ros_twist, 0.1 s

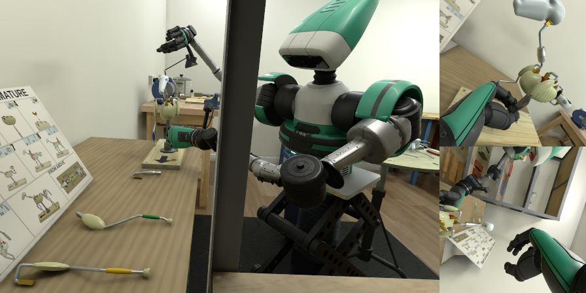R 399 -459 1250, 91 13 -39, -9 99 12, 21, tips 15 29 124, 24 65 126, 6 65 125, -10 40 66, -21 39 59. L 368 -383 962, -38 -91 -17, -92 39 0, 1, tips 15 -38 124, 23 -54 126, 6 -54 126, -10 -43 56, -22 -41 51. Base. Camera 818 538 1190, -56 -79 -26, -83 56 7

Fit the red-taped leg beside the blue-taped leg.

right_twist: {linear: {x: 0.000, y: 0.000, z: 0.000}, angular: {x: 0.00, y: 0.00, z: 0.00}}
right_gripper: {position: 0.022}
right_thumb: {thumb_x: 0.000, thumb_y: 0.000, thumb_z: 0.000}
right_index: {index_x: 0.000, index_y: 0.000, index_z: 0.000}
right_middle: {middle_x: 0.000, middle_y: 0.000, middle_z: 0.000}
right_ring: {ring_x: 0.000, ring_y: 0.000, ring_z: 0.000}
right_little: {little_x: 0.000, little_y: 0.000, little_z: 0.000}
left_twist: {linear: {x: 0.000, y: -0.004, z: -0.020}, angular: {x: 0.00, y: 0.01, z: 0.08}}
left_gripper: {position: 0.000}
left_thumb: {thumb_x: 0.000, thumb_y: 0.000, thumb_z: 0.000}
left_index: {index_x: 0.000, index_y: 0.000, index_z: 0.000}
left_middle: {middle_x: 0.000, middle_y: 0.000, middle_z: 0.000}
left_ring: {ring_x: 0.000, ring_y: 0.000, ring_z: 0.000}
left_little: {little_x: 0.000, little_y: 0.000, little_z: 0.000}
cmd_vel: {linear: {x: 0.000, y: 0.000}, angular: {z: 0.00}}
